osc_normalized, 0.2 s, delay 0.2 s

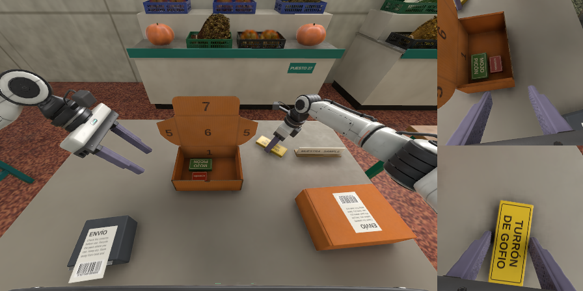R 637 -250 17, 16 18 -97, 74 -67 0, 66. L 423 225 189, 0 -52 -86, -100 0 0, 64. Base. Head 0 48. Camera 149 0 554, 67 0 -74, 0 -100 0

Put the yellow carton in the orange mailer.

[0.000, -0.003, -0.001, 0.000, 0.000, 0.000, 0.06, 0.000, 0.000, 0.000, 0.000, 0.000, 0.000, 0.00, 0.000, 0.000, 0.000, 0.000, 0.000]
